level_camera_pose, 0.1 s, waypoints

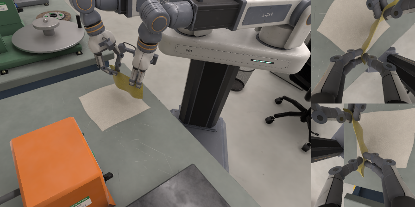R -124 450 622, 32 95 -5, -73 22 -64, 0, tips 0 -9 144, 12 7 146, -12 9 146. L -38 452 561, -19 98 10, 25 -5 97, 0, tips 0 7 145, 12 -8 146, -12 -7 146. Camera 1414, 4 70 71, 100 -6 0
R469612405532595495427522436000t500500500i500500500m500500500 L491613390481598510525495597000t500500500i500500500m500500500

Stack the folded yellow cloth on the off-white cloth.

R467617403533594496427523435000t500501500m500499500 L488617387481598510525495597000t500498499i500501500m500502499
